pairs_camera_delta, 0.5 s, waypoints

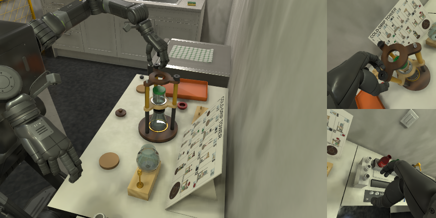R -239 136 563, -4 79 61, 83 36 -42, 69, tips 16 5 124, 21 90 125, 4 89 125, -10 40 66, -21 39 60. L -33 -195 1045, -5 79 61, -87 -34 37, 34, tips 15 -22 124, 24 -71 125, 7 -71 125, -10 -41 65, -22 -40 58. Base. Camera 803, 4 -79 -61

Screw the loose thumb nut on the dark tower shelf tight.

R: position x=+0 y=+0 z=+0 grip=-1 thumb thumb_x=+0 thumb_y=+0 thumb_z=+0 middle middle_x=+0 middle_y=-1 middle_z=+1 ring ring_x=+0 ring_y=+0 ring_z=+0 little little_x=+0 little_y=+0 little_z=+0 | L: position x=+1 y=+1 z=+0 rotation rx=+2.1 ry=-44.6 rz=-34.1 thumb thumb_x=+0 thumb_y=+0 thumb_z=+0 index index_x=+0 index_y=+1 index_z=+0 middle middle_x=+0 middle_y=+0 middle_z=+0 ring ring_x=+0 ring_y=+1 ring_z=+1 little little_x=+0 little_y=+1 little_z=+1
